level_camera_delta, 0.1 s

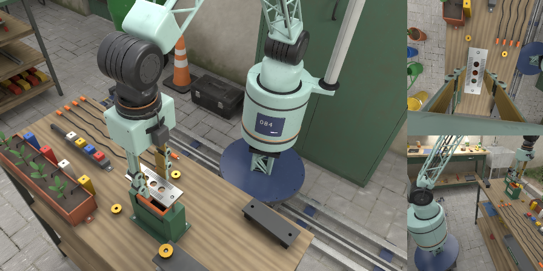R -125 638 484, 0 100 0, 62 0 79, 55. Base. Camera 1695, 0 71 71, 100 0 0

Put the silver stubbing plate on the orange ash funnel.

R500512500500500500487
